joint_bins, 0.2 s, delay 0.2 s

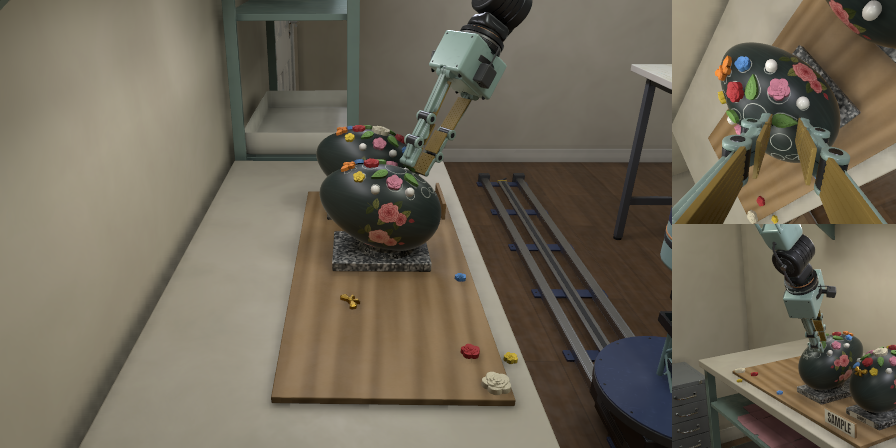R joints -16 32 113 87 13 -16, 847 313 1066, 46 37 -81, -64 -50 -59, 33. Torso joints 149. Base. Camera 966 1412 1446, 3 -90 -43, -100 -3 -1

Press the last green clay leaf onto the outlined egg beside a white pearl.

128 128 128 128 128 128 62 128 128 128 128
